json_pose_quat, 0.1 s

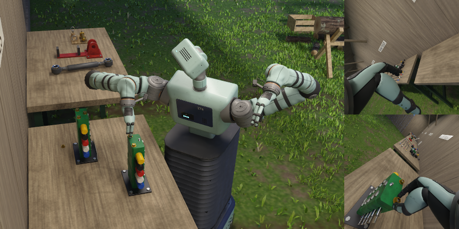R 515 -130 233, 1 -1 -100, 85 52 0, 8, tips 13 25 104, 13 54 106, 6 38 58. L 421 363 400, 33 0 -94, -94 0 -33, 81, tips 13 11 103, 20 -88 105, 5 -90 105. Base. Camera 1702 627 1157, -78 -37 -51, -45 89 4
{"right": {"position": [0.515, -0.130, 0.233], "rotation": [0.006, 0.489, 0.872, -0.001], "gripper": 0.008, "thumb": [0.013, 0.025, 0.104], "index": [0.013, 0.054, 0.106], "middle": [0.006, 0.038, 0.058]}, "left": {"position": [0.421, 0.363, 0.400], "rotation": [0.120, -0.696, 0.698, -0.117], "gripper": 0.081, "thumb": [0.013, 0.011, 0.103], "index": [0.020, -0.088, 0.105], "middle": [0.005, -0.090, 0.105]}, "base": [0.000, 0.000, 0.000]}

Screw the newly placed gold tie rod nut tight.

{"right": {"position": [0.516, -0.130, 0.233], "gripper": 0.004, "thumb": [0.002, 0.029, 0.104], "index": [0.023, 0.050, 0.106], "middle": [0.006, 0.038, 0.057]}, "left": {"rotation": [0.120, -0.696, 0.698, -0.116], "index": [0.020, -0.089, 0.104]}}
